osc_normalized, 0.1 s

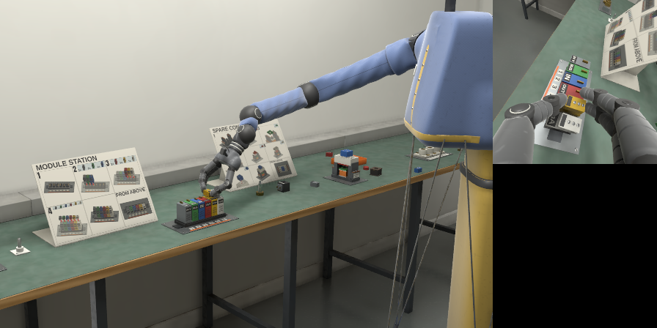R 945 125 121, 51 45 -74, 81 -55 22, 24, tips 0 -25 177, 15 18 176, -15 27 178. Base. Camera 690 2529 853, 5 -97 -25, -100 -5 1

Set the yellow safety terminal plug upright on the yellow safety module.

[0.000, 0.000, 0.000, 0.000, 0.000, 0.000, 1.00, 0.000, 0.051, -0.025, 0.000, -0.037, -0.019, 0.000, -0.040, -0.018, 0.000, 0.000, 0.000]
